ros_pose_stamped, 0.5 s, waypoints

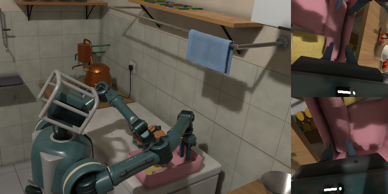R 598 -135 85, -2 -15 -99, 2 99 -16, 37. L 468 -134 99, 49 -36 -79, 0 -91 41, 37. Base. Camera -292 -1076 927, 51 77 -39, 85 -53 8
right_pose: {position: {x: 0.5976, y: -0.1351, z: 0.0847}, orientation: {x: -0.012, y: -0.997, z: 0.078, w: 0.010}}
right_gripper: {position: 0.0368}
left_pose: {position: {x: 0.4682, y: -0.1344, z: 0.0993}, orientation: {x: 0.946, y: 0.053, z: 0.249, w: 0.202}}
left_gripper: {position: 0.0369}
base: {forward: 0.0000, left: 0.0000, turn_left: 0.000}

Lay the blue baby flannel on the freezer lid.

right_pose: {position: {x: 0.5973, y: -0.1358, z: 0.1371}, orientation: {x: -0.011, y: -0.999, z: 0.030, w: 0.013}}
left_pose: {position: {x: 0.4543, y: -0.1252, z: 0.1469}, orientation: {x: 0.946, y: 0.054, z: 0.248, w: 0.202}}
base: {forward: 0.0000, left: 0.0001, turn_left: 0.000}
